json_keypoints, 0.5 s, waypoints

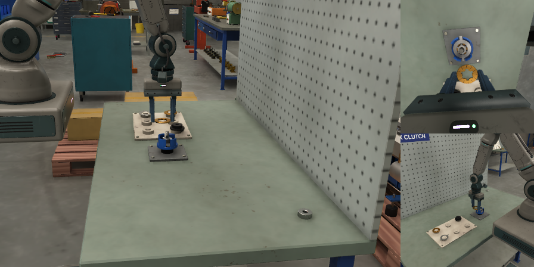R 446 51 101, 0 0 -100, -100 2 0, 49. Base. Camera 316 -1242 498, 18 93 -33, 98 -18 2
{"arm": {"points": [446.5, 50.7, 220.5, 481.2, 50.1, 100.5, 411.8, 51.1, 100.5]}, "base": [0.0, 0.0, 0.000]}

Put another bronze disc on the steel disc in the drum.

{"arm": {"points": [454.4, -3.3, 198.5, 484.3, -4.2, 78.5, 424.8, -3.2, 78.4]}, "base": [0.1, 0.0, 0.000]}
